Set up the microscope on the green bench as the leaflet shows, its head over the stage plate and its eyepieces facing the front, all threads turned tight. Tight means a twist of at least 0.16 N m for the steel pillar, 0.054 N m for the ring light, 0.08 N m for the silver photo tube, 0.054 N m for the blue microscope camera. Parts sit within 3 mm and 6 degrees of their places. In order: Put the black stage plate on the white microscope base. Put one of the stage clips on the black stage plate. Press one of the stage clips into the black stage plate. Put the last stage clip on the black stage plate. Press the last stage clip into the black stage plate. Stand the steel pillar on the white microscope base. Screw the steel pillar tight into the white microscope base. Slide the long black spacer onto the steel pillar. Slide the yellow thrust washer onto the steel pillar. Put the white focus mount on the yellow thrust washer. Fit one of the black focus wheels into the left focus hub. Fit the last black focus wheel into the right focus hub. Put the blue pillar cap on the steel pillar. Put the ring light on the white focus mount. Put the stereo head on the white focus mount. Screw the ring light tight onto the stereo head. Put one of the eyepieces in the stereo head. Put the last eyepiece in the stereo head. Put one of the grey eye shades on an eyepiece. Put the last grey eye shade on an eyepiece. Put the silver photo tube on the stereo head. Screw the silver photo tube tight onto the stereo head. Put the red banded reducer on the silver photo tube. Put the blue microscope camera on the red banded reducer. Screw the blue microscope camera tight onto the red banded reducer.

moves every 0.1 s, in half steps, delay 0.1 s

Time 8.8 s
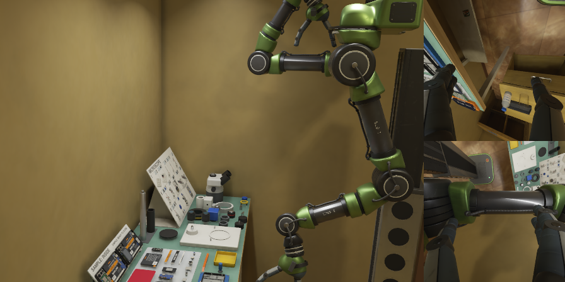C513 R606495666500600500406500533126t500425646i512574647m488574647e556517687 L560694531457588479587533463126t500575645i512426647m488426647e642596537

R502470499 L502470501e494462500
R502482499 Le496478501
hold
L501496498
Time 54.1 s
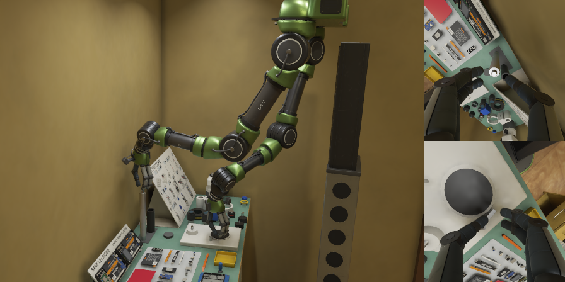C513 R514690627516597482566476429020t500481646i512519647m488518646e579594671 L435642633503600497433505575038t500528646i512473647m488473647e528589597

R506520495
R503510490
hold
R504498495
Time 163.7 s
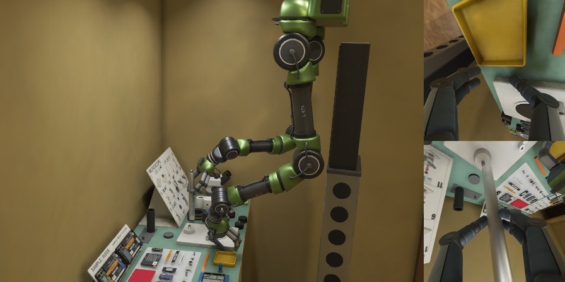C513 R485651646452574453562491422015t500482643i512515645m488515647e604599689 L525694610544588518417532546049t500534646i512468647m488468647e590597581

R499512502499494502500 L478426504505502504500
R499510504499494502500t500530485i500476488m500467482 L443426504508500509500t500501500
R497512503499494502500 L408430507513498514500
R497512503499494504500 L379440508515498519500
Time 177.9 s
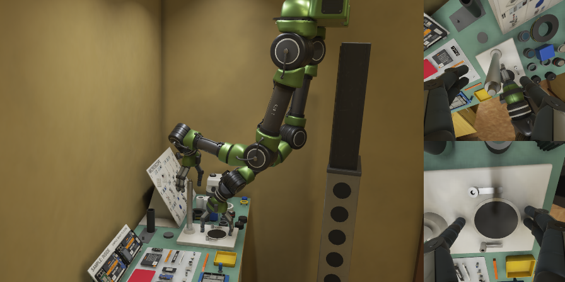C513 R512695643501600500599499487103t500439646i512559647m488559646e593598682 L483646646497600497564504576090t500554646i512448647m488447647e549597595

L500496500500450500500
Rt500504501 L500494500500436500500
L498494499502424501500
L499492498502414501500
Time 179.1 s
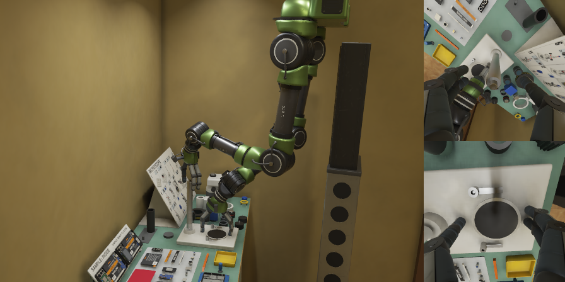C513 R512695643501600500599499487103t500440646i512559647m488559647e593598682 L483643645501600497442503581090t500554646i512448647m488447647e564599588

Rm500492501 L527500466505488504500
L533500459
L532500461503500503500
L527500470502500501500
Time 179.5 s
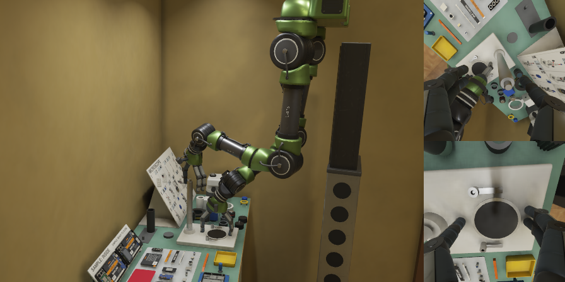C513 R512695643501600500599499487103t500439645i512559647m488559647e593598682 L488642639499600499439500580090t500554646i512448647m488447647e571599583

L523502484
Rt500506501 L526502495
L532500497t500496501
L536500490t500493501
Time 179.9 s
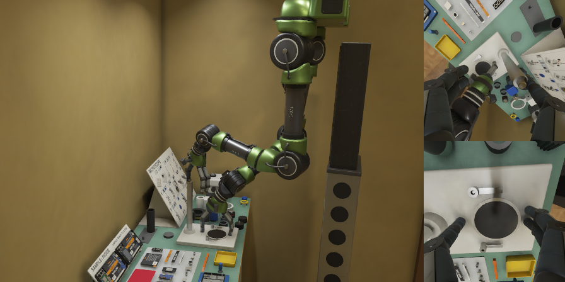C513 R512695643501600499599499487103t500440645i512560646m488560646e593598682 L491643639500600500439500579096t500560645i512448647m488447647e576599580

L531500478t500492501
Ri500491502 L522502467t500490501
L505502460t500489501
L489502457
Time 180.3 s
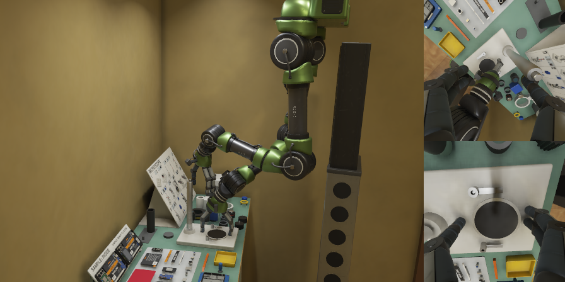C513 R512695643501600499599499487102t500439645i512559647m488559647e593598682 L496643634500600500440500580087t500551646i512448647m488447647e580598578

R504516501 L473500465t500495500
L464500479t500499500
L462500495t500503500
Rt500506501 L465500513t500505500
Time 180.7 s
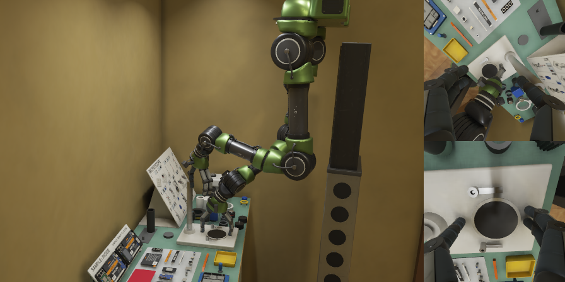C513 R512695643501600500599499487102t500439645i512559647m488559647e593598682 L490643630500600500439500579083t500548646i512448647m488447647e579599580

L474500524t500507500
L484500533t500509500
Rt500507501 L497500539t500512499
L511500541t500513499
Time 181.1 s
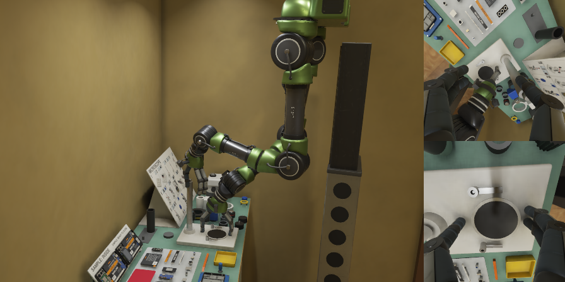C513 R512695643501600500599499487102t500440645i512560647m488560646e593598682 L487643634499600499438500578088t500552646i512448647m488447647e574599582

L527500537t500512498
L538500526
Rt500505502 L540500507t500500499
Ri500490502m500491502 L535500494t500497500
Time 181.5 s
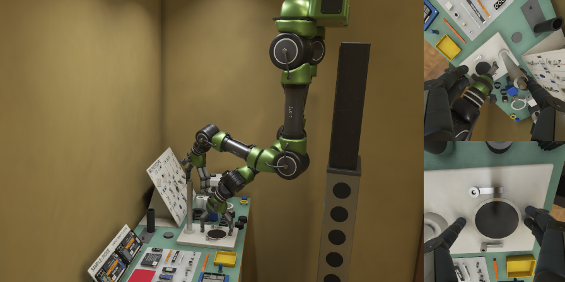C513 R512695643501600499599499487102t500440645i512560647m488560647e593598682 L492643638500600499439500579098t500562644i512448647m488447647e576599580

Ri500490502 L529500479t500495501
Rm500491501 L520500468t500493501
L509500467t500491501
Ri500490501 Lt500490502
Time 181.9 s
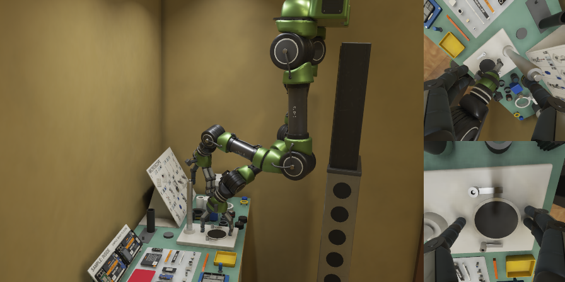C513 R512695643501600499599499487102t500440646i512559647m488558647e593598682 L496642635500600500440500580093t500557645i512448647m488447647e580598578

Rt500506501 L496500484t500491501
Lt500494501
hold
Lt500501500
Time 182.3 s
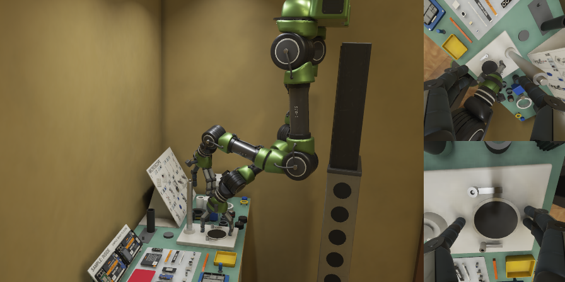C513 R512695643501600500599499487102t500440646i512559646m488559646e593598682 L496643633500600500440500580086t500551646i512448647m488447647e581598578

Rm500492502 Lt500503500
hold
Rm500493502 L500502500t500503500
L498502501t500503500
Lt500504500
Ri500491502
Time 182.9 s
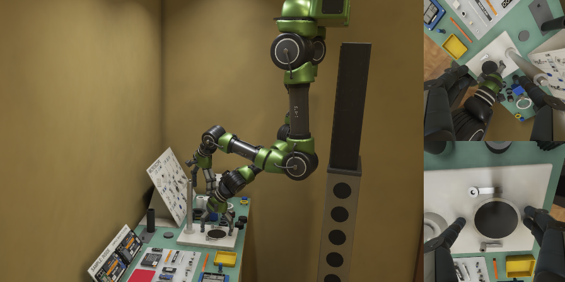C513 R512695643501600499599499487102t500440646i512559647m488559647e593598682 L496643633500600500439500580088t500552646i512448647m488447647e581598578

Lt500504499
Lt500505499
hold
L496502499
Rt500507500 L488500492t500506499
Rm500493501 L478500483
L465500484t500506499
Rm500494501 L457500492
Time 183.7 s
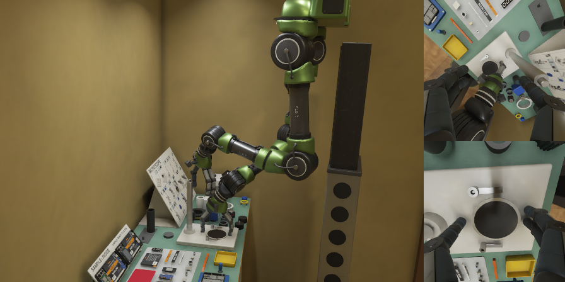C513 R512695643501600499599499488100t500441645i512558647m488558647e592598682 L494643631500600500440500580087t500551646i512448647m488447647e581598579

Rt500505501 L455500506t500508499
Ri500493501m500495501 L458500521t500510499
Rt500504502 L472500533t500513498
Rm500495501 L488500542t500514498
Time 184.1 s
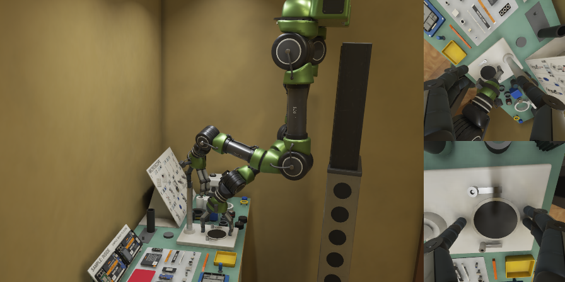C513 R512695643501600500599499488099t500441645i512558647m488558647e593598682 L488643631500600500439500579084t500549646i512448647m488447647e575599581

Rm500495501 L504500543t500513498
R504518501499502502500 L519500537
Rt500502501 L527500522t500500499
Rt500501501 L530500511t500494501
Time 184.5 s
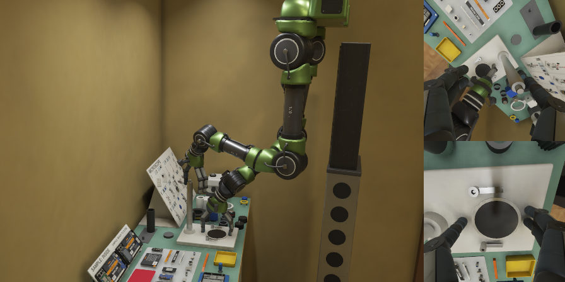C513 R512695643500600500599500488099t500442646i512559646m488559647e593598682 L490643638500600499439500579098t500563644i512448647m488447647e574599582

L532500499t500492502
Rt500500501 L528500489t500493502
Rt500499500 L522502475t500494501
Ri500493502 L514500467t500493501
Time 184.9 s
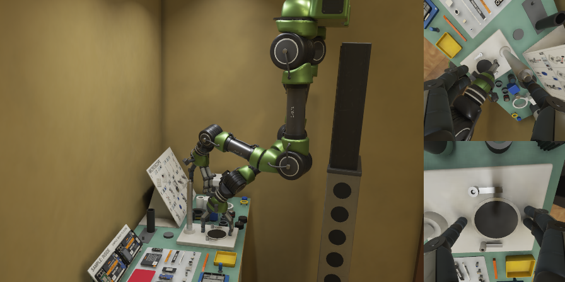C513 R512695643500600500599500488099t500442647i512559646m488559646e593598682 L494643638500600500440500580095t500559645i512448647m488447647e578599579

L499500460t500492501
L483500460t500492501
Rt500499499m500496501 L466500467
Rt500499499 L458502481
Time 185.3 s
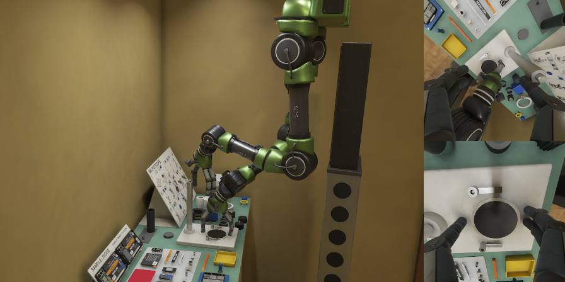C513 R513695643501600500599499488099t500441646i512558647m488558647e593598682 L494643632500600500440500580085t500549646i512448647m488447647e580598579

L456502500t500502500
Rt500498500m500497501 L462502516t500504500
Ri500495501 L473500528t500507500
Rm500497501 L485500537t500511499
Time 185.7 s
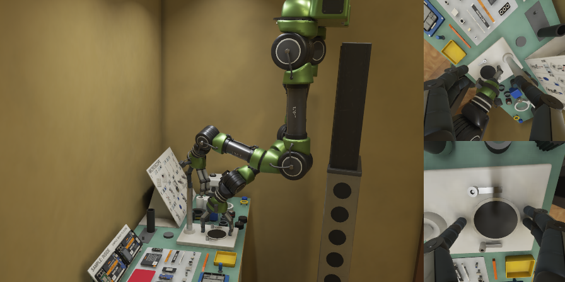C513 R512695643501600500599499488100t500441645i512558647m488558647e593598682 L489643631500600500439500579079t500543646i512448647m488447647e576599581

L501502540t500515499
Rt500497500m500498501 L515502542t500517498
L529500538t500518498
Ri500495501 L541500531t500512498
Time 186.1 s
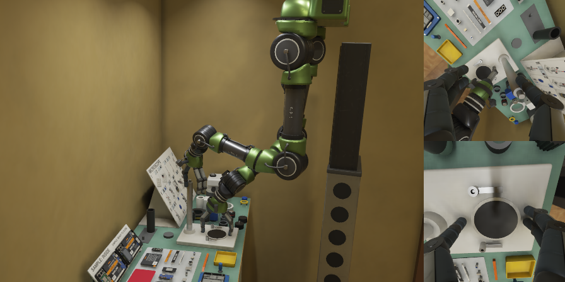C513 R512695643501600500599499488100t500442646i512559647m488559647e593598683 L487643636500600500437500578093t500557645i512448647m488447647e574599582

Rt500495500 L540498507t500503499
L534498491t500497500
Rt500495500 L524500476t500493501
L514502467t500493502
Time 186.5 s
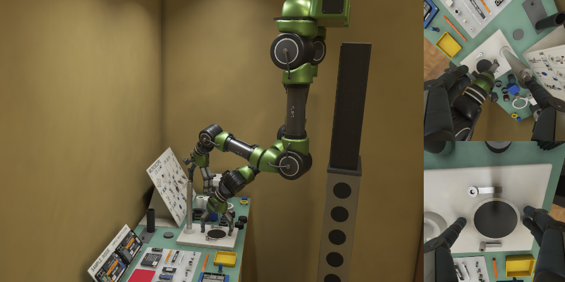C513 R512695643501600499599499487100t500441646i512558647m488557647e593598682 L495643638500600500439500580096t500561644i512448647m488447647e578599579

Rt500496499m500499501 L499502462t500492502
Ri500497501 L486502463t500492501
Rt500496499m500500501 L469500470t500493501
Ri500498501 L461502478t500497500
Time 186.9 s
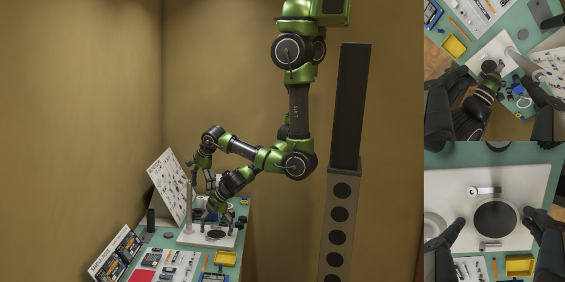C513 R512695643501600499599499487102t500438645i512557647m488557647e592598682 L495643633500600500440500580088t500552646i512448647m488447647e580598579

Rm500501500 L465500490t500501500
Ri500499501 Lt500504499
Rt500499500m500502500 L491500502t500506499
Ri500499501 Lt500507499
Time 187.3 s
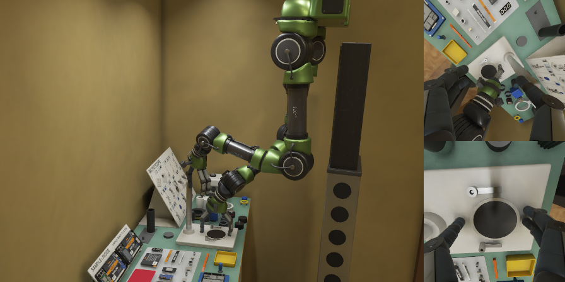C513 R512695642501600499599499487102t500438645i512557647m488557647e592598682 L490643630500600500440500580084t500548646i512448647m488447647e578599580

Ri500500501m500502500 Lt500508499
Rt500499500m500503500 Lt500509499
Rt500500499 L490500505t500509499
Ri500501501 L478500510t500510499
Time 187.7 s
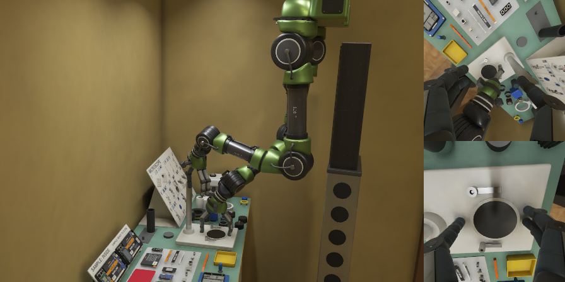C513 R512695642501600500599499487102t500439645i512557647m488557647e592598682 L491643630500600499439500580086t500550646i512448647m488447647e578599580

Rm500504500 L474500519t500510499
Rt500501501 L475500528t500511499
Rt500501501i500501501 L487500536t500511499
L500498537t500510499
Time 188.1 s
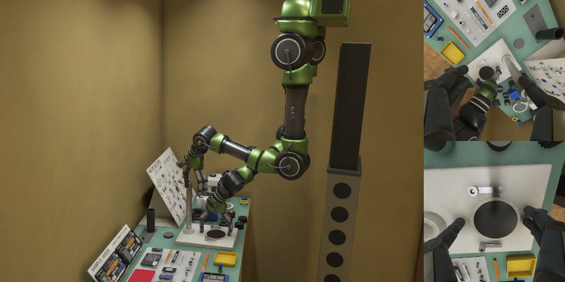C513 R511695642502600500599498487102t500439645i512559647m488558647e592598682 L487643632500600499439500579090t500554646i512448647m488447647e574599582

Rm500503500 L513498533t500506499
L520498525
L518500516t500495501
Ri500501500 Lt500493501
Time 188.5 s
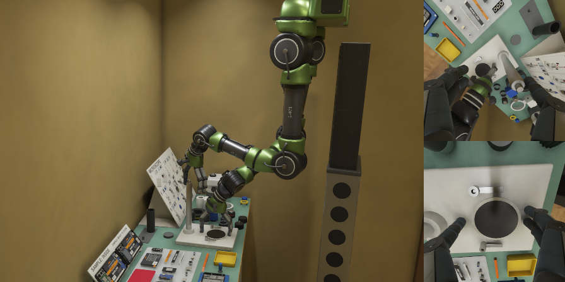C513 R511695642501600499599499487102t500440645i512559647m488559647e592598682 L488643638500600499439500579098t500562645i512448647m488447647e573599582

Rm500503499 Lt500493501
Lt500494501
Rm500503499 Lt500493501
hold
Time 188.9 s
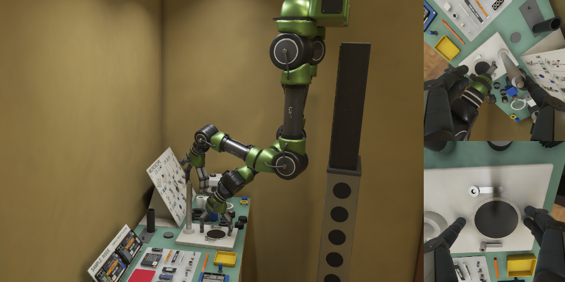C513 R511695642501600499599499487102t500440645i512560646m488560646e592598682 L489643639500600500439500579093t500557645i512448647m488447647e574599582

Ri500500501 L504500499t500493500
L513500500t500493500
Ri500499500m500501500 L521500500t500493500
Ri500499501m500498501 L528500498t500493500
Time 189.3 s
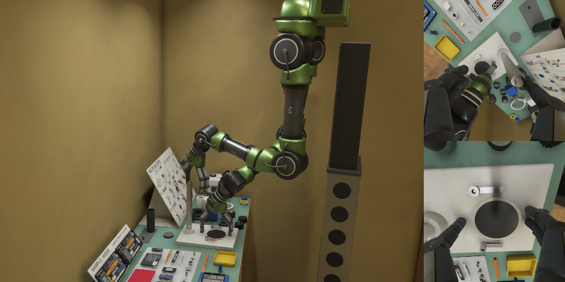C513 R511695642501600500599499487103t500441645i512560646m488561646e592598682 L490643639500600500439500579093t500557645i512448647m488447647e574599581

L528498496t500492501
Ri500498501 L527500500t500491501
Rt500498500m500497500 L521500506
Ri500498501m500497500 L500500515
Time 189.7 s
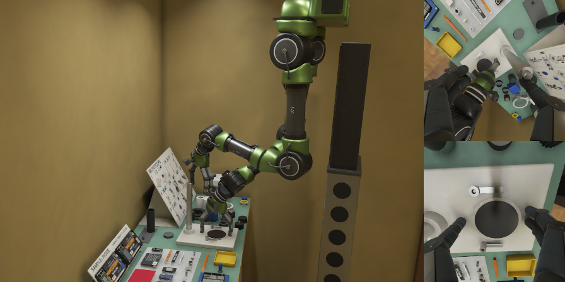C513 R512695642501600499599499488103t500440645i512559646m488561646e592598682 L495643639500600500439500580085t500549646i512448647m488447647e577599579

R508516507m500497500 L474498519t500501500
Rt500499501m500497501 L450500515t500505500
Rm500497501 L443502509
Rm500497501 L449510512498496499500t500504500
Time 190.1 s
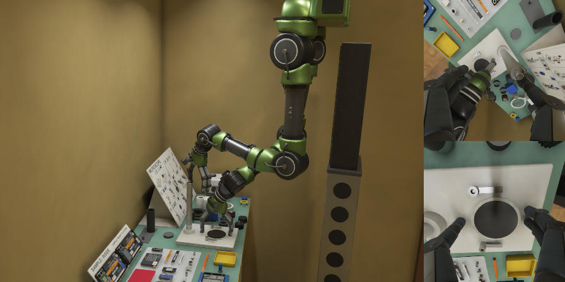C513 R512695642500600500599500487103t500440646i512559646m488560646e593598682 L488643641500600500439500580088t500552646i512448647m488447647e572599583

L463518520496492499500
Rt500499500i500499502m500496501 L474524526497488497500
L480522525497488497500
Rt500502500i500497501m500495501 L486516519
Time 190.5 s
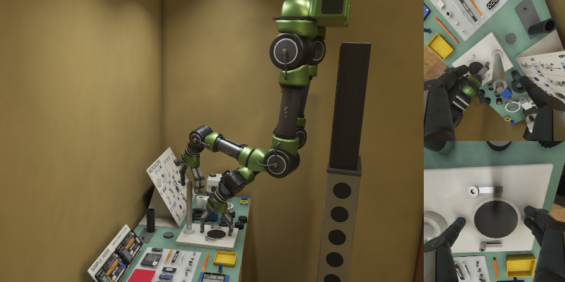C513 R512695642501600500599499487102t500440646i512559647m488559647e593598682 L482647645502600498435503576090t500554646i512448647m488447647e566599587

Rt500508501i500493501m500492501
Rt500514501i500488501m500488501
Rt500515501i500487501m500487501
Rt500512501i500489501m500489501
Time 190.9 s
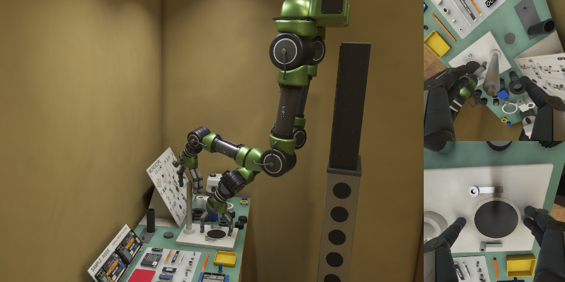C513 R512695642500600499599500487100t500442646i512559646m488559646e593598682 L482647646502600497434503575090t500554646i512448647m488447647e564599587

Rt500508501i500492501m500492501
Rt500504501i500495501m500496501 Lt500496500i500504500m500504500
Rt500502500i500497501m500497501
Rt500501500i500498501m500498501 Lm500504500
Lt500496500i500504500m500504500
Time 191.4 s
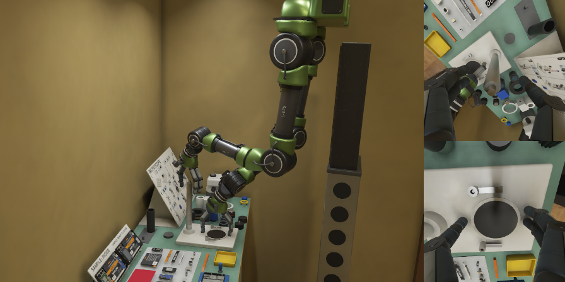C513 R512695642500600499599500487098t500443646i512558646m488558646e593598682 L482647646502600497434503575084t500551646i512451647m488450647e564599587

Rt500499501i500498501m500499501 Lt500496500m500504500
Rt500499500i500499500 Lt500496500i500504500m500505500
Lt500496500i500504500m500505500
Rt500498500 Lt500496500i500504500m500505500
Lt500496500i500504500m500505500
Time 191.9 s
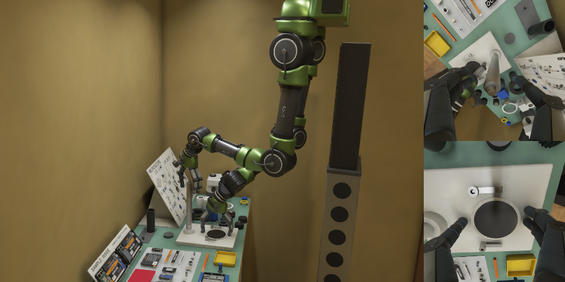C513 R512695642500600499599500487098t500443646i512559646m488558646e593598682 L482647646502600497434503575070t500544646i512457647m488457647e564599587

Lt500496500i500504500m500505500
Lt500495500i500505500m500505500
Lt500495500i500505500m500505500
Lt500495500i500505500m500505500
Lt500495500i500505500m500505500
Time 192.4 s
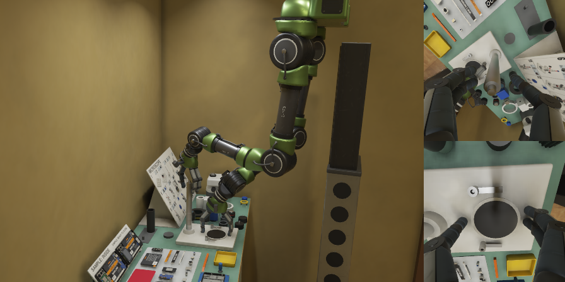C513 R512695642500600499599500487098t500443646i512558646m488558646e593598682 L482647646502600497434503575058t500538646i512462647m488464647e564599587

Ri500500501 Lt500495500i500505500m500505500
Lt500495500i500506500m500505500
Lt500494500i500506500m500505500
Lt500494500i500506500m500505500
